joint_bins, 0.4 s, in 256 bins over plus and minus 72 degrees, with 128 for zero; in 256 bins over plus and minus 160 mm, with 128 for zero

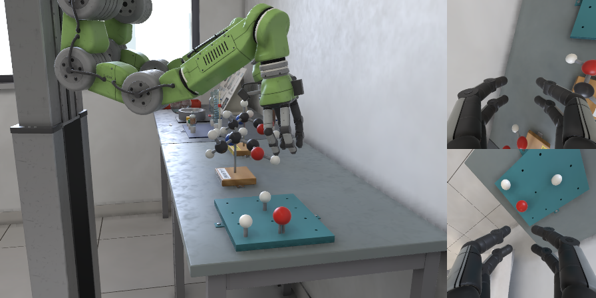R joints 15 -11 72 63 60 -148 -22, 523 -316 211, 20 -6 -98, 38 92 2, 33, tips 19 -25 146, 18 24 146, -18 25 146, -18 -24 146. L joints -5 -29 85 67 35 -109 64, 568 153 237, 54 -5 -84, -78 -42 -47, 47, tips 18 31 146, 18 -31 146, -18 -31 146, -18 31 146. Torso joints 741. Base. Camera 410 -1230 444, -3 97 -26, 100 3 0

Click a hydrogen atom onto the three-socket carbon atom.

128 128 128 128 128 128 128 68 128 128 128 128 128 128 128 128 128 128 128 128 128 128 128 128 128 128 128 95 128 128 128 128 128 128 128 128 128 128 128 128 128 128 133 125
